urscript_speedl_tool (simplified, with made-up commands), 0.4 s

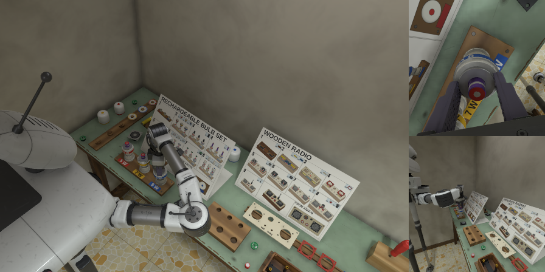R -113 1087 782, 0 100 0, 3 0 -100, 42. Base. Camera 1199, 5 74 67, 100 -7 0

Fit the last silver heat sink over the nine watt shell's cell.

speedl(in_tool([0.000, 0.000, 0.000, 0.00, 0.00, 0.00]), a=5)
rq_move(135)
set_base([0.000, 0.000, 0.000])
